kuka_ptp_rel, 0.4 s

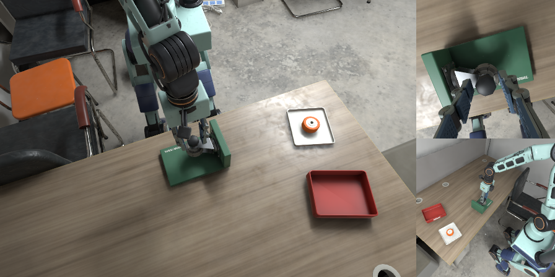R joints 36 25 45 112 -24 50 -162, 478 13 102, 4 0 -100, 8 -100 0, 44. Torso joints 234. Base. Camera 798 1 693, -47 8 -88, 25 97 -5

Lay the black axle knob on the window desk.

PTP_REL {A1 -7.88, A2 -11.38, A3 -8.41, A4 14.33, A5 -8.92, A6 -20.41, A7 28.56}
